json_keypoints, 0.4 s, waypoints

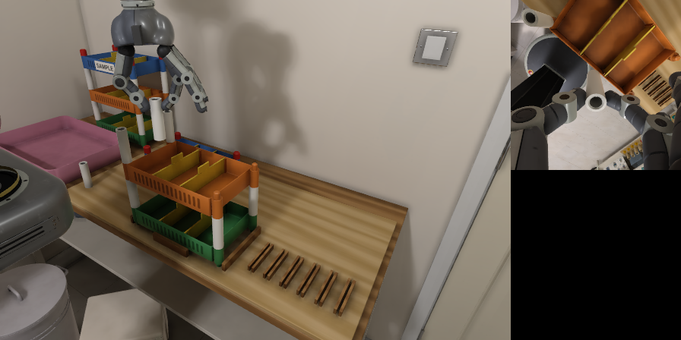R 387 -51 1205, 3 -3 -100, 64 -76 5, 19, tips 0 -23 175, 30 97 176, 0 19 177, -30 95 176. Camera -60 -571 1422, 74 45 -50, 53 -85 3
{"arm": {"points": [383.0, -47.4, 1324.6, 374.2, -36.3, 1203.8, 399.5, -66.3, 1205.6], "thumb": [0.0, -23.2, 175.5], "index": [30.3, 97.5, 175.6], "middle": [0.0, 19.4, 177.3], "ring": [-30.3, 94.6, 176.2]}}

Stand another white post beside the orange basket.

{"arm": {"points": [387.5, -197.1, 1276.4, 383.6, -192.7, 1155.9, 399.4, -211.6, 1157.2], "thumb": [0.0, -14.4, 172.5], "middle": [0.0, 6.5, 172.4]}}
